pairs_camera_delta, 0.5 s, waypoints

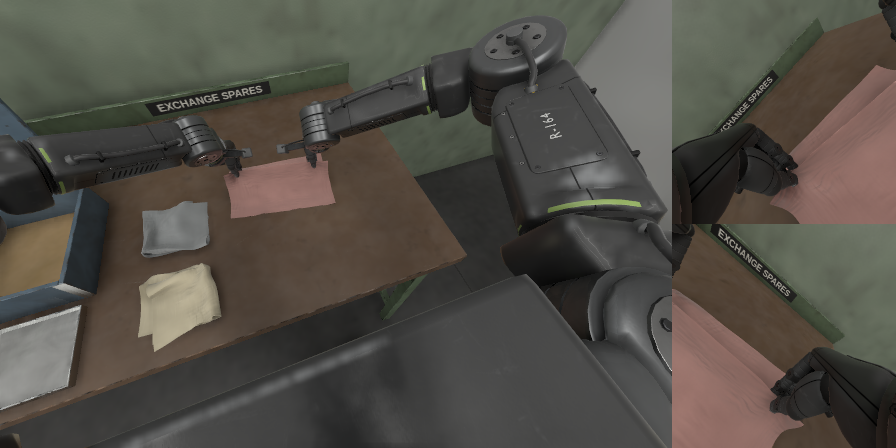R -62 -166 667, -1 52 85, -19 -84 51, 0, tips 12 30 106, 21 40 105, 6 42 107, -8 36 47, -18 35 42. L -256 -136 649, -1 52 85, 19 84 -51, 0, tips 13 -32 105, 21 -41 105, 5 -40 106, -9 -36 47, -18 -35 43. Base. Head -20 58. Camera 546, 0 -53 -85

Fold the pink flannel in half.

R: position x=-8 y=-33 z=-46 rotation rx=+1.2 ry=-2.7 rz=-3.4 thumb thumb_x=+6 thumb_y=+40 thumb_z=-23 index index_x=-7 index_y=-16 index_z=-9 middle middle_x=-3 middle_y=-20 middle_z=-13 ring ring_x=+0 ring_y=+0 ring_z=+0 little little_x=+1 little_y=-1 little_z=+1 | L: position x=-2 y=-20 z=-54 rotation rx=+1.3 ry=-2.2 rz=-3.6 thumb thumb_x=+5 thumb_y=-38 thumb_z=-23 index index_x=-8 index_y=+18 index_z=-10 middle middle_x=-3 middle_y=+18 middle_z=-12 ring ring_x=+0 ring_y=+1 ring_z=+0 little little_x=+0 little_y=+0 little_z=+0 | base forward=+0 left=+0 turn_left=+0.0
